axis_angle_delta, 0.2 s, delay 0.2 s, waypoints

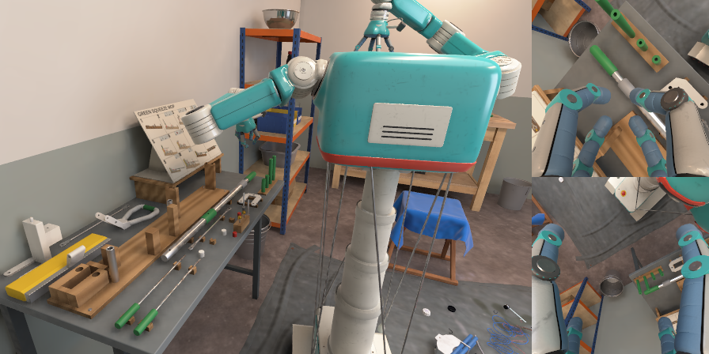R 290 23 579, 0 0 -100, 0 100 0, 126, tips 0 -73 123, 72 0 123, 0 72 123, -72 0 123. L 310 469 242, 45 -12 -89, -25 -97 0, 30, tips 0 22 123, 22 0 123, 0 -21 123, -22 0 123. Base. Camera -920 296 584, 93 7 -37, 9 -99 4

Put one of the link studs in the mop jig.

right position: 0.0 0.0 0.0; rotation: 0.08 -1.00 -0.04 0.1; index: 0.0 0.0 0.0; middle: 0.0 0.0 0.0; ring: 0.0 0.0 0.0
left position: -7.2 0.6 -3.0; rotation: -0.32 0.61 0.73 29.8; gripper: 3.0; thumb: 0.0 0.0 0.0; index: 0.0 0.0 0.0; middle: 0.0 -0.1 0.0; ring: 0.0 0.0 0.0
base: 0.0 0.0 0.0
